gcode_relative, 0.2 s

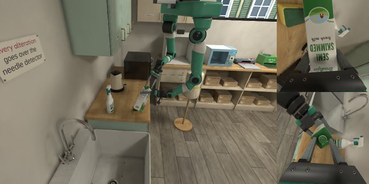R 215 -31 250, 56 44 -70, 82 -21 53, 44. L 275 -7 189, 77 -59 -24, 54 43 72, 67. Base. Camera 644 1029 860, -26 -82 -51, -96 28 3

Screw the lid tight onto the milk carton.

T1 G91 G1 X-3.3 Y-3.5 Z5.0 A0.3 B0.3 C-0.5 S44.2
T2 G91 G1 X0.0 Y0.0 Z0.0 A0.0 B0.0 C0.0 S56.5
